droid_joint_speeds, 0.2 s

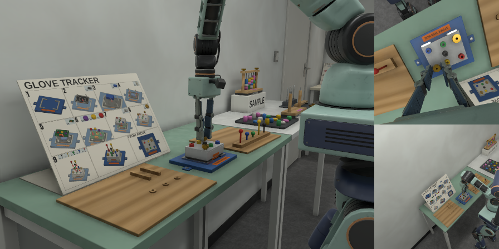R joints -32 44 -48 118 51 43 140, 447 -47 900, -1 2 -100, 16 99 2, 27. Torso joints 407. Base. Camera -53 812 1147, 54 -82 -22, -83 -55 1

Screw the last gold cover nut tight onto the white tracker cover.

[0.30, -0.20, 0.40, -0.02, -0.46, -0.20, -1.66, 0.80, 0.000, 0.000, 0.000, 0.00]
